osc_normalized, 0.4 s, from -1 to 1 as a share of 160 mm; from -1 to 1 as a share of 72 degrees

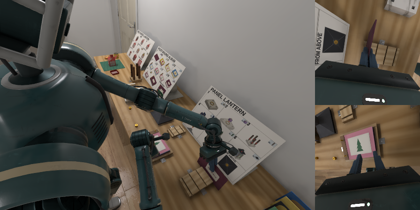R 322 26 95, 36 29 -89, 16 -96 -24, 33. L 547 -150 86, 4 -41 -91, -99 -11 1, 2. Base. Camera 164 -336 714, 31 69 -66, 93 -35 7

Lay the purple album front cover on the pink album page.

[0.000, 0.000, 0.000, 0.000, 0.000, 0.000, 0.40, 0.001, -0.002, 0.197, 0.000, 0.000, 0.000, 0.99, 0.000, 0.000, 0.000]
